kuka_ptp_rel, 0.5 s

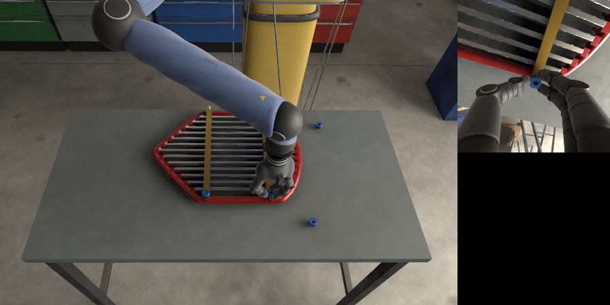R joints 77 29 -103 96 -72 -14 52, 718 -95 919, 1 0 -100, -25 97 0, 11, tips 0 -18 176, 15 15 177, -15 18 178. Torso joints 934. Base. Camera 1266 -232 1881, -59 1 -81, -1 100 1

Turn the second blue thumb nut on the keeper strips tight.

PTP_REL {A1 -3.91, A2 0.52, A3 5.98, A4 -0.40, A5 -4.21, A6 -2.58, A7 51.28}
GRIP(0.5)
